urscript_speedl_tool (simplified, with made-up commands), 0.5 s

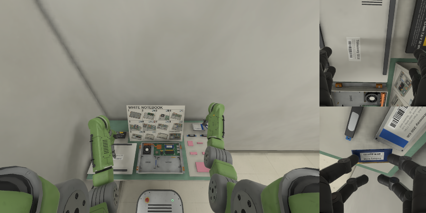R 414 750 472, 23 97 13, -46 -1 89, 45, tips 19 -29 146, 18 31 147, -18 15 143, -18 -16 143. L -303 705 295, 0 100 0, 0 0 100, 126, tips 18 74 147, 18 -74 147, -18 -74 147, -18 74 147. Base. Camera 822, 0 74 68, 100 0 0

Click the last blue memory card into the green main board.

right: speedl(in_tool([0.220, -0.041, -0.061, -0.16, 0.00, -0.62]), a=5)
right: rq_move(194)
right: set_thumb([0.000, 0.008, -0.004])
right: set_index([0.000, -0.012, -0.006])
right: set_middle([0.000, -0.009, -0.001])
right: set_ring([0.000, 0.010, -0.002])
left: speedl(in_tool([0.001, 0.000, 0.000, 0.00, 0.00, 0.00]), a=5)
left: rq_move(0)
left: set_thumb([0.000, 0.000, 0.000])
left: set_index([0.000, 0.000, 0.000])
left: set_middle([0.000, 0.000, 0.000])
left: set_ring([0.000, 0.000, 0.000])
set_base([0.000, 0.000, 0.000])
